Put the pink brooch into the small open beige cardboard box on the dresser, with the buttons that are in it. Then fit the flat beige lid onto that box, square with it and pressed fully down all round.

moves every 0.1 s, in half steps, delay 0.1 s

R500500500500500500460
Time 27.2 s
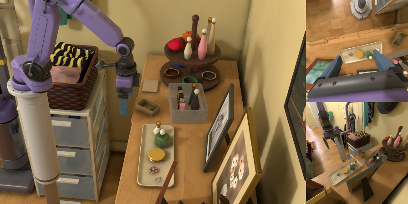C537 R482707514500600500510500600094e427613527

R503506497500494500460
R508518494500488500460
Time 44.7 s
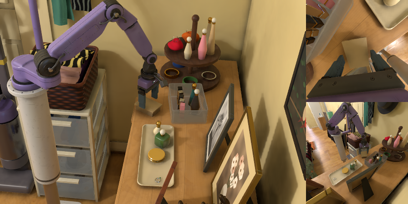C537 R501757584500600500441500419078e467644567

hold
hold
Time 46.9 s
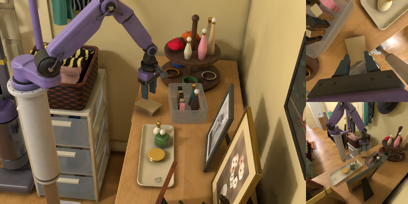C537 R501745583500600500441500419043e463636564

R500464500500500500540
R500484500499500502527
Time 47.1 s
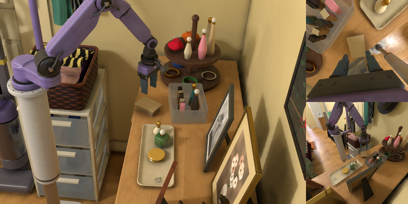C537 R501739584500600500441500419067e460632563

R500496500
R500500500500500500500
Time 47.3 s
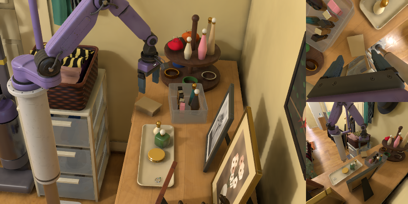C537 R501736583500600500441500419083e459631563

hold
hold
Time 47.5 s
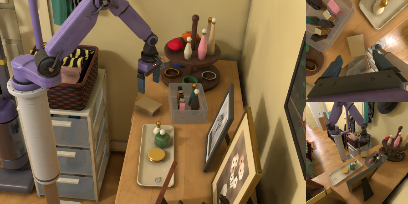C537 R501736583500600500441500419094e459631563

hold
hold
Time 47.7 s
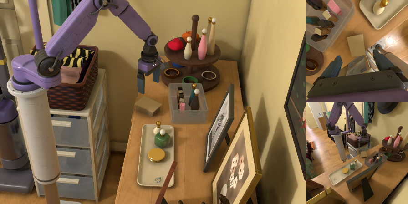C537 R501736583500600500441500419094e459631563

hold
hold
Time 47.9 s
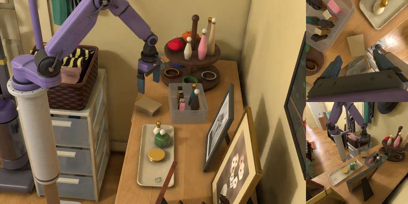C537 R501736583500600500441500419094e459631563

hold
hold
